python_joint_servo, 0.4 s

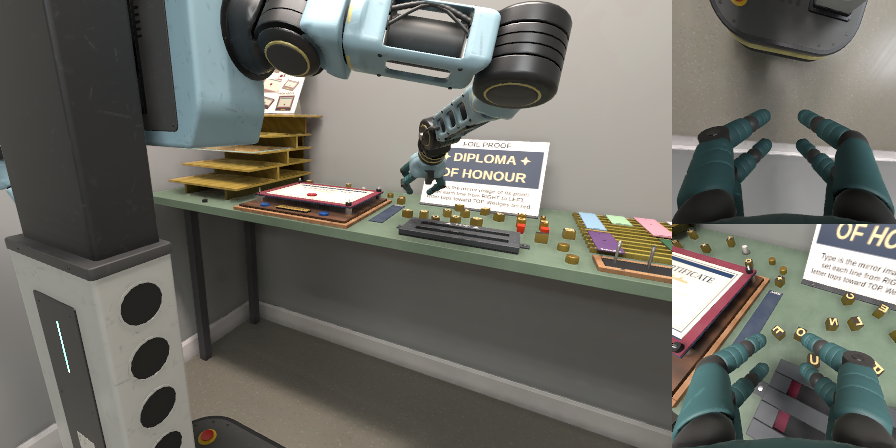R joints 57 78 -77 110 -120 25 -69, 556 -287 914, 69 32 -64, 42 -91 0, 35, tips 18 -26 131, 19 25 131, -19 25 131, -19 -25 131. L joints -36 53 -43 82 34 -21 42, 12 357 518, -10 -10 -99, -98 -15 12, 27, tips 18 22 131, 19 -22 131, -19 -22 131, -19 22 131. Torso joints 699. Base. Camera -349 -519 1074, 85 45 -29, 47 -88 2
right.servo_j([0.996, 1.353, -1.352, 1.924, -2.091, 0.441, -1.211])
right.gripper.move(0.035)
right.move_thumb(0.018, -0.026, 0.131)
right.move_index(0.019, 0.025, 0.131)
right.move_middle(-0.019, 0.025, 0.131)
right.move_ring(-0.019, -0.025, 0.131)
left.servo_j([-0.629, 0.930, -0.759, 1.424, 0.590, -0.366, 0.729])
left.gripper.move(0.027)
left.move_thumb(0.018, 0.022, 0.131)
left.move_index(0.019, -0.022, 0.131)
left.move_middle(-0.019, -0.022, 0.131)
left.move_ring(-0.019, 0.022, 0.131)
torso.move(0.699)
base.move(0.000, 0.000, 0.000)

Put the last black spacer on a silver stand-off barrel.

right.move_middle(-0.019, 0.026, 0.131)
right.move_ring(-0.019, -0.026, 0.132)
left.servo_j([-0.723, 1.195, -0.628, 1.691, 0.896, -0.165, 0.905])
left.move_thumb(0.018, 0.021, 0.131)
left.move_index(0.019, -0.021, 0.132)
